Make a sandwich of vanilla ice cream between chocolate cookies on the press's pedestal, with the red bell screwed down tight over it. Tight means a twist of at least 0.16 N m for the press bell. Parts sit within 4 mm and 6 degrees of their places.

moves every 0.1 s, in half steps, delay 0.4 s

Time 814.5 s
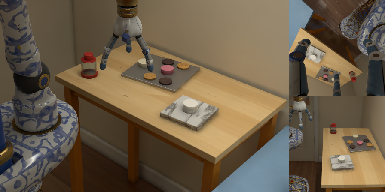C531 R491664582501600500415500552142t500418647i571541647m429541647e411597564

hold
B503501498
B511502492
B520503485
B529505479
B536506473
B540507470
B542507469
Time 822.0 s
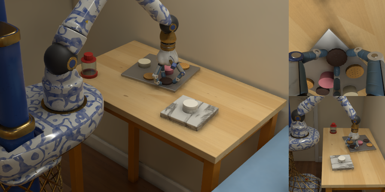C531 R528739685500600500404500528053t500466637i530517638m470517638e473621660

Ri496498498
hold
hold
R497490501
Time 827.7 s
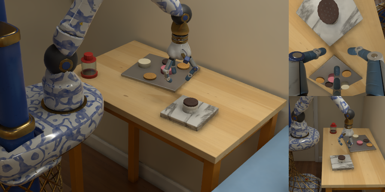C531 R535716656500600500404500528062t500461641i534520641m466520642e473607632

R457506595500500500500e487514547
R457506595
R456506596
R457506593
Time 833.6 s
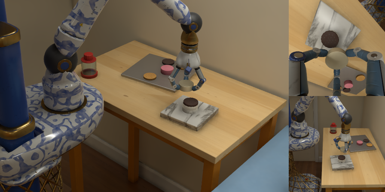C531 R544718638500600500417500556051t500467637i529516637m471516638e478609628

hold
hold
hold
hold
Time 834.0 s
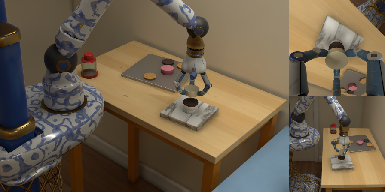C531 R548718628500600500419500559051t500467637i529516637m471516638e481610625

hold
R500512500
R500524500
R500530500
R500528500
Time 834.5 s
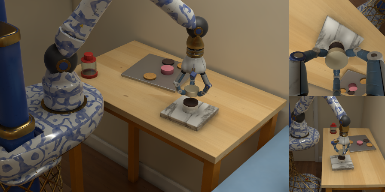C531 R548718628500600500419500559051t500466637i529516637m471516637e480610625

R500522500
R500516500
hold
R500502500
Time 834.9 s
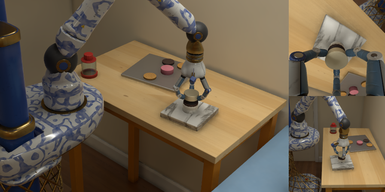C531 R548723628500600500420500559051t500466637i529516637m471516637e483612626

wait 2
R500500500t500503499i497498499m502499500
R500498500t500501500i499499500m501500500
R500496500t500499501i500500501m500500501
R500490500i501501502m499500502
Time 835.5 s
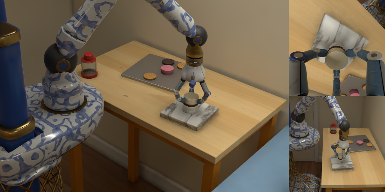C531 R548726629500600500419500559051t500466637i529516637m471516637e484613626

R500478500t500498502i502501503m498501503
R499462502t500497504i502501504m498501504
R498446513t500497504
R497440528t500498502i501501501m499501501
R492462561500504500500t500499500i501501500m499501500e478490525
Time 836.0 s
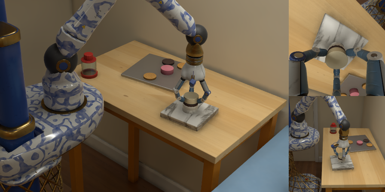C531 R548724629500600500420500559054t500465638i530517639m470517639e484612626

R486492589500508500500i502502499m498502499e489502539
R483506604500508500500e494508542
R483510604500508500500t500499500i501501500m499501500
R484510602502510501500
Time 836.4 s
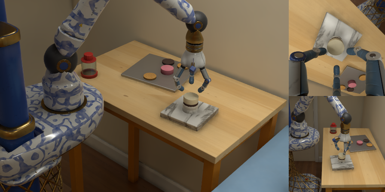C531 R548713633501600500420500560059t500462642i532518642m468518642e478609626

R485510605502510501500
R483510604500510500500
R483510604500510500500
R483510604502510501500
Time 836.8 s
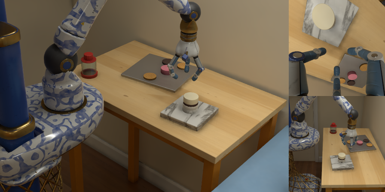C531 R544714656500600500424501565062t500461642i534519641m466519641e476610635

R483510604502510501500
R483510604501510498500
R483510604501510498500
R485510605501512498500
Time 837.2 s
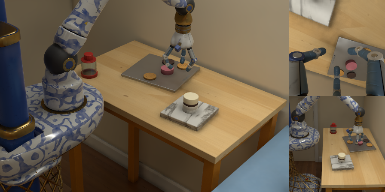C531 R540716679500600500429500571063t500461642i534519641m466519641e477614645

R486512603501510498500
R486512598503510499500
R486514594502510501500
R488522577502508501500
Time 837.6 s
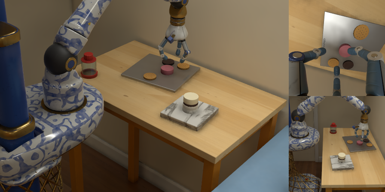C531 R537719703500600499435500576063t500461642i534519641m466519641e477622657

R492532556503506499500
R495532531503504499500
R498528513501504498500e497518514
R499516502e494506508
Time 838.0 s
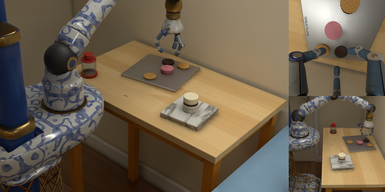C531 R534722724499600499442500581063t500461642i534519641m466519641e478634668

Re496500503
hold
hold
R500500500
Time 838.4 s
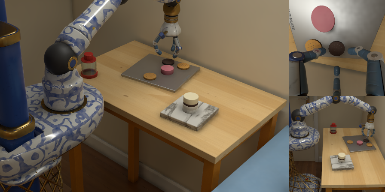C531 R533728730500600500444500583063t500461642i534519641m466519641e479642674

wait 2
R498510495
R497520492
R498526495
R500528496
R501524498
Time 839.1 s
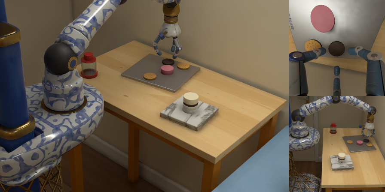C531 R533728730500600500444500583063t500461642i534519641m466519641e478642674

R500518500t500502498i498499497m502499497
R498514499t500503498i498499499m502499499
R500512500t500505498i494497499m505497499
R500510500t500502497i497498495m503498495
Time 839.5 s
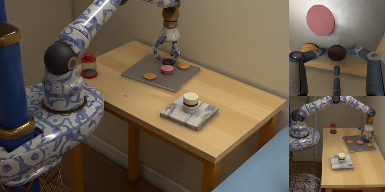C531 R532734729500600500444500583063t500461642i534519641m466519641e479643674

R500508500t500502496i499499497m501500497
R500508500t500501500i499500500m501500500
R500504500t500503502i496498501m504498501
hold
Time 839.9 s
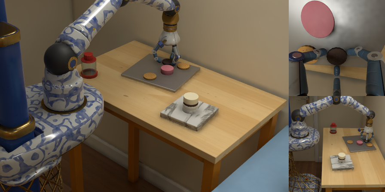C531 R532738729500600500444500583057t500464640i532518640m468518640e479644675

Rt500504498i495497497m505497497
R497506501501500503500
hold
hold
